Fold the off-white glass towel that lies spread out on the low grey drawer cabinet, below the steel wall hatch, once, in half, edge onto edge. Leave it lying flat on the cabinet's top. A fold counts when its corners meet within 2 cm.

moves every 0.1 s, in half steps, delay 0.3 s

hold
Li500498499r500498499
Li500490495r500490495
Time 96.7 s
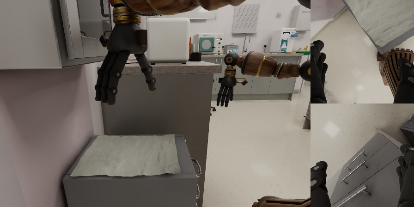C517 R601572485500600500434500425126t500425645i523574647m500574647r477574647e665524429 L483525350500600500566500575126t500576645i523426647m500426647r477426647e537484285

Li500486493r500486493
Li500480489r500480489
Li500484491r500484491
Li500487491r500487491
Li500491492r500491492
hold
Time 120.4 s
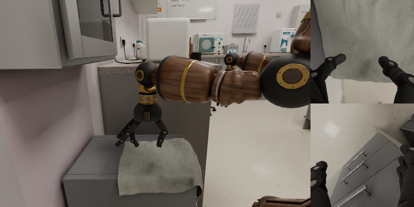C517 R601573485500600500434500425126t500425645i523574647m500574647r477574647e665524429 L490578378497600500600503500059t500539645i523398629m500462647r477402633e560517326

L516534491
L511530494500498500500
L503522496
L496514500
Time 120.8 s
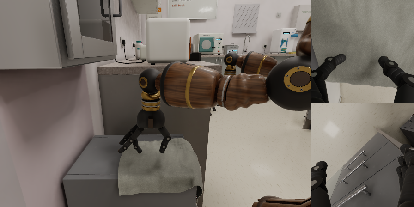C517 R601573485500600500434500425126t500425645i523574647m500574647r477574647e665524429 L493583376497600500600503502059t500539645i523398629m500462647r477402633e562518324

L484508504
L474506507500502500500
L466504509t500499500
L462504509501502502500t500498500
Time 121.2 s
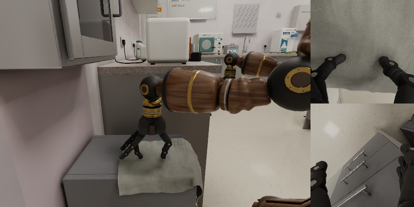C517 R601572485500600500434500425126t500425645i523574647m500574647r477574647e665524429 L493588376498600500600502502060t500540645i523398629m500462647r477402633e563518325

L459504509
L460504510t500497500
L461504512499502503500
L462504514t500496500
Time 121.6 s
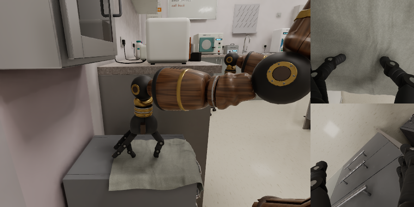C517 R601573485500600500434500425126t500425645i523574647m500574647r477574647e665524429 L486588378498600500600502501062t500542645i523398629m500462647r477402633e558516329

L463504516501502502500
L465504519501502502500
L465504519t500496500
L463504520499502503500
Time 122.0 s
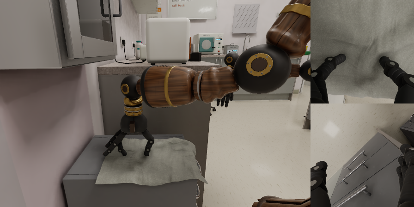C517 R601573485500600500434500425126t500425645i523574647m500574647r477574647e665524429 L478588381498600500600502500061t500541645i523398629m500462647r477402633e551513336

L466504521
L468502520
L473502517501502502500
L482498512
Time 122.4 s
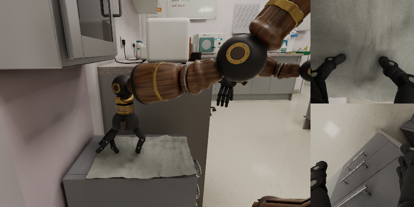C517 R601573485500600500434500425126t500425645i523574647m500574647r477574647e665524429 L470588385498600500600502498059t500539645i523398629m500462647r477402633e544507344

L494488506t500499500
L505476502t500495500m500504500
L525466500499498503500t500495500m500505500
L546462497m500505500
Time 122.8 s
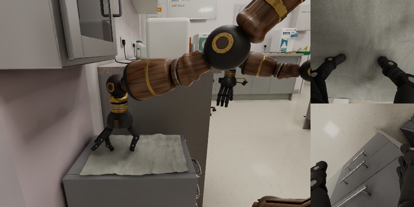C517 R601573486500600500434500425126t500425645i523574647m500574647r477574647e665524429 L465587388498600500600502497057t500537645i523398629m500462647r477402633e538502350

L568468495500498500500t500499500m500501500
L581476494500496500500t500494499i500501501m500509498r500496497
L590484494t500499500i500499500m500503500r500496496
L595490494t500493499i500502502m500510498r500497497
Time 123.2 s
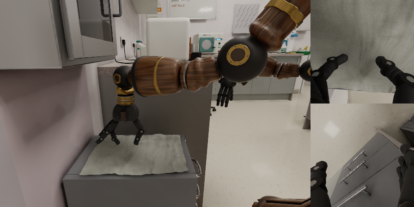C517 R601573485500600500434500425126t500425645i523574647m500574647r477574647e665524429 L472580388497600500600503498049t500533645i523398629m500467647r477402633e545508344

L596496496501500497500t500501501i500500499m500499501r500497498
L593502495t500501500
L581506494m500496501
L569510497i500496496
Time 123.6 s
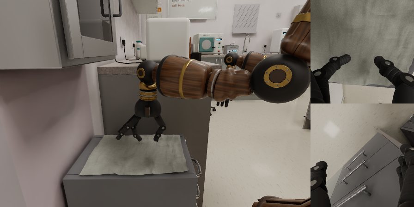C517 R601573485500600500434500425126t500425645i523574647m500574647r477574647e665524429 L493577387496600500600504500039t500530644i523398630m500473646r477399630e560517334

L547512499t500501500i500496496
L528510501i500496496
L512506500
hold
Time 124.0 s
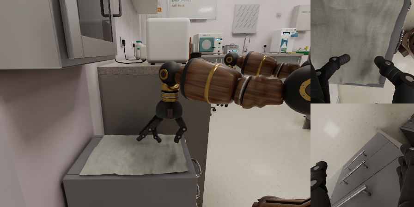C517 R601573485500600500434500425126t500425645i523574647m500574647r477574647e665524429 L509578386497600500600503500044t500532645i523401632m500470647r477398630e574522329

L500500500
Li500496496
L500500500
L501506502
L503514505
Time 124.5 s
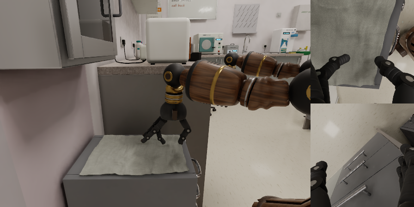C517 R601573485500600500434500425126t500425645i523574647m500574647r477574647e665524429 L512580386497600500600503500044t500532645i523402633m500470647r477399630e578523329

L506522506i500496496
L506528506500502500500
L505528504
L504522503
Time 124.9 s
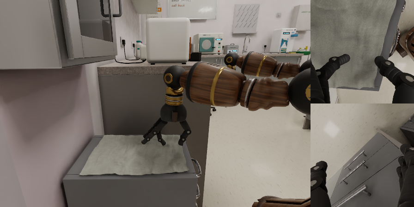C517 R601573485500600500434500425126t500425645i523574647m500574647r477574647e665524429 L512582387498600500600502500044t500532645i523402633m500470647r477399630e578523330

L501514502i500496496
L501508502
L500504500
hold
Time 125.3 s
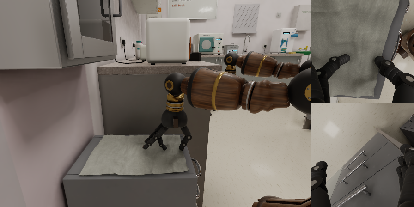C517 R601573485500600500434500425126t500425645i523574647m500574647r477574647e665524429 L513587387498600500600502499044t500532645i523402633m500470647r477399630e579523331

Li500496496
hold
Lt500497501i500495496m500504500
Lt500496500m500505500
Lm500505500
Lt500495500m500505500
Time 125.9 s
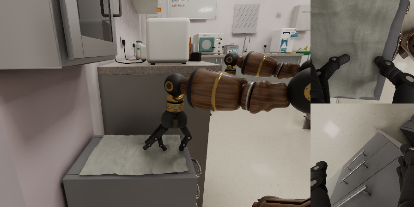C517 R601573485500600500434500425126t500425645i523574647m500574647r477574647e665524429 L513588388498600500600502499044t500532645i523402634m500470647r477399630e579523332

Lm500505500
Lt500496500m500505500
Lt500496500m500505500
Lt500496500m500505500
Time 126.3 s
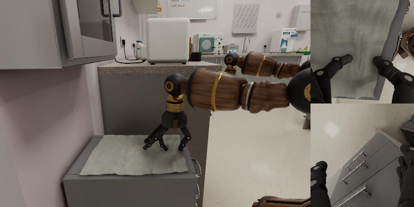C517 R601573485500600500434500425126t500425645i523574647m500574647r477574647e665524429 L513588388498600500600502499035t500529645i523399630m500476647r477399630e579523332

Lt500496500m500505500
Lt500496500m500505500
Lt500496501m500505500
Lm500505500
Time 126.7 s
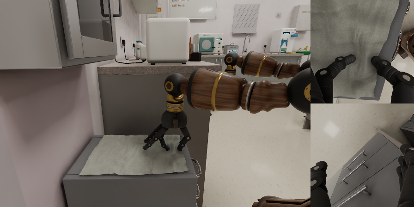C517 R601573485500600500434500425126t500425645i523574647m500574647r477574647e665524429 L513588388498600500600502499026t500525644i523398630m500481647r477399630e579523332

Lt500496501m500505500
Lt500496500m500505500
Lt500495500m500505500
Lt500495500m500505500
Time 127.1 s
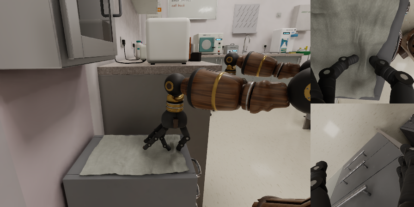C517 R601573485500600500434500425126t500425645i523574647m500574647r477574647e665524429 L513588388498600500600502499017t500521645i523398630m500487647r477399630e579523332

Lm500505500
Lt500496501m500506500
Lt500496501m500506500
Lt500496500m500506499
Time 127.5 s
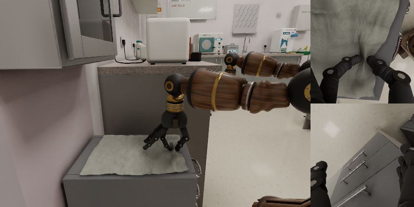C517 R601573485500600500434500425126t500425645i523574647m500574647r477574647e665524429 L513588388498600500600502499007t500516645i523398630m500492647r477399630e579523332

Lt500495500
Lt500498499
Lt500495498i500501500m500509496r500501500
Lt500492497i500505504m500513494r500504504
Li500507506r500507506
Li500507505r500507505
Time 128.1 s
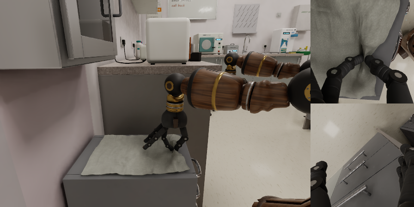C517 R601573485500600500434500425126t500425645i523574647m500574647r477574647e665524429 L513587388498600501600502499000t500513645i523398630m500496648r477399630e579523332

Li500505503r500507505
L502498499i500504503
L502486499i500506504r500507504
L502470499501500497500i500507504r500506504
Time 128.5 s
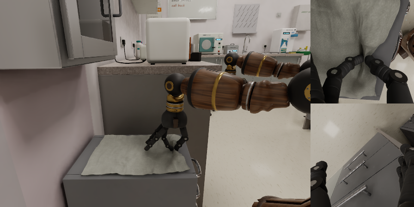C517 R601573485500600500434500425126t500425645i523574647m500574647r477574647e665524429 L513587388498600501600502499000t500513645i523406637m500496647r477405636e579523332

L502456499502500495500i500503502r500506504
L503444501503500494500i500502501r500505503
L504438498505500493500i500502501r500503501
L506434499505500493500i500502501r500501500
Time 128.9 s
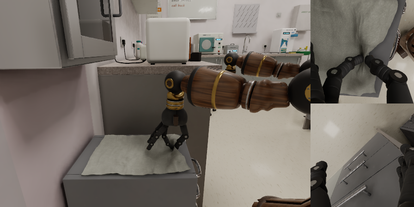C517 R601573486500600500434500425126t500425645i523574647m500574647r477574647e665524429 L513584388499600501600501499000t500513645i523413641m500496647r477413641e579523331

L506430499504500491500i500502501r500501500
L506432499504500491500i500502501r500503501
L507438501504500491500r500504502
L507452501502500492500r500504502
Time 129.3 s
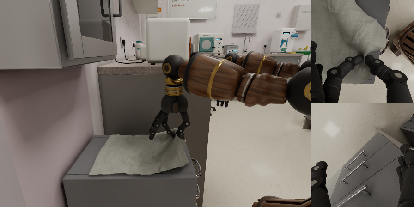C517 R601573485500600500434500425126t500425645i523574647m500574647r477574647e665524429 L514571388503600504600497499000t500513645i523416643m500496647r477417643e576522328

L504470500i500502501r500503501
L502486499
hold
hold
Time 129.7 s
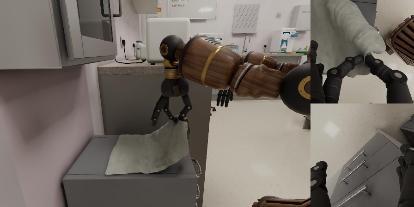C517 R601573485500600500434500425126t500425645i523574647m500574647r477574647e665524429 L516558388510599507600491498000t500513645i523418643m500496647r477420644e570521326

hold
hold
hold
hold
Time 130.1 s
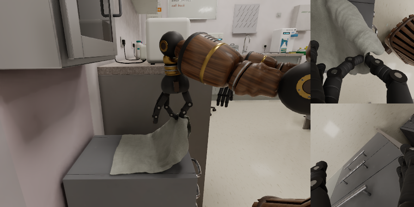C517 R601573485500600500434500425126t500425645i523574647m500574647r477574647e665524429 L516556387510599507599490498000t500513645i523419644m500496647r477422645e570520326

hold
hold
hold
hold
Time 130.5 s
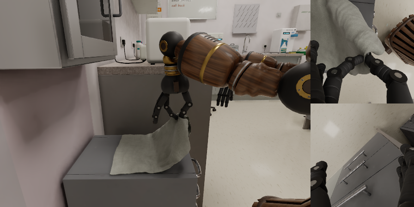C517 R601573485500600500434500425126t500425645i523574647m500574647r477574647e665524429 L516556387510599507599490498000t500513645i523419644m500496647r477422645e570520326

hold
L487502500
L471504502498498501500
L453508501495496503500
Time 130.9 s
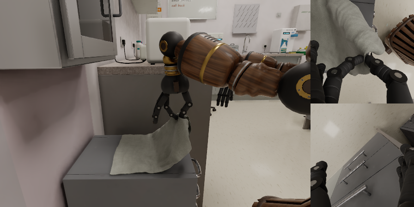C517 R601573485500600500434500425126t500425645i523574647m500574647r477574647e665524429 L516556387510599507599490498000t500513645i523419644m500496647r477422645e570520326

L436514501493494504500
L426518502493494504500
L423524501494496506500
L428536501495498507500
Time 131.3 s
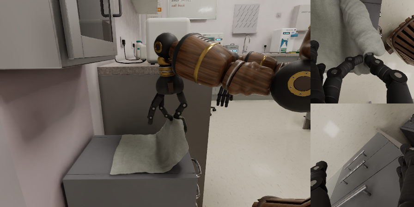C517 R601573485500600500434500425126t500425645i523574647m500574647r477574647e665524429 L510557388509599505600491500000t500513645i523419644m500496647r477422645e566519328

L432544501497498506500
L435550501499498507500
L439552501500500509500
L448550501
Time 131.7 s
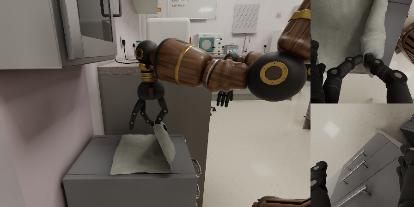C517 R601573485500600500434500425126t500425645i523574647m500574647r477574647e665524429 L494563388506600500600494504000t500513645i523419644m500496647r477422645e556515334

L455546502501500506500
L466542500
L477536499
L484524500
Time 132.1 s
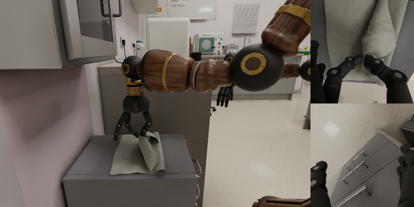C517 R601573485500600500434500425126t500425645i523574647m500574647r477574647e665524429 L480575388502600500600498504000t500513645i523419644m500496648r477422645e549511340

L491514500
L497506499
hold
hold
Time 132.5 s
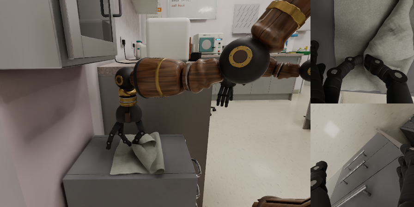C517 R601573485500600500434500425126t500425645i523574647m500574647r477574647e665524429 L474583388500600500600500504000t500513645i523419644m500496648r477422645e545508344

hold
L496500500
L493500499
L491498500
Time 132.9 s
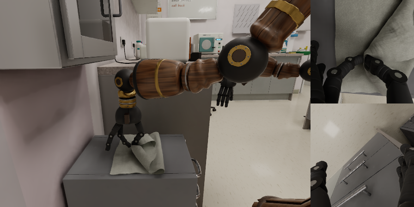C517 R601573485500600500434500425126t500425645i523574647m500574647r477574647e665524429 L473584388500600500600500504000t500513645i523419644m500496648r477422645e545508344

L491500500
L491500500
L493498499t500493497m500512494
L496498500t500497498i500495497m500505496r500493497
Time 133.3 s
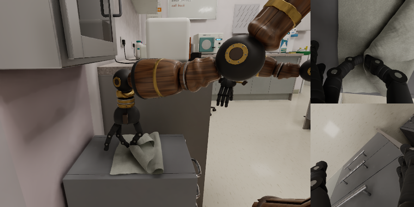C517 R601573485500600500434500425126t500425645i523574647m500574647r477574647e665524429 L472584388500600500600500504000t500513645i523419644m500496648r477422645e544507345

Lt500505499i500485491m500492499r500483491
Lt500511499i500484490m500482499r500481489
Lt500512500i500488491m500481500r500484489
Li500494495r500489492
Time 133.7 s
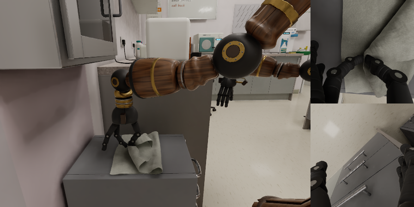C517 R601573485500600500434500425126t500425645i523574647m500574647r477574647e665524429 L470584388500600500600500504000t500513645i523417643m500495647r477419644e543506346

Li500496497m500493500r500493494
Lt500502500m500498500
L500498500t500504500m500496500
L503490501500500504500t500507500i500496497m500493500r500499499
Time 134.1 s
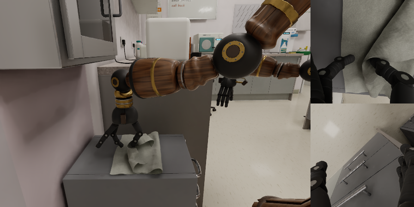C517 R601573485500600500434500425126t500425645i523574647m500574647r477574647e665524429 L470584388500600500600500504028t500524645i523405636m500478647r477401632e543506346

L504482500500502509500i500496496
L514474501500504516500i500496496
L526468502499504523500
L543474504498504526500
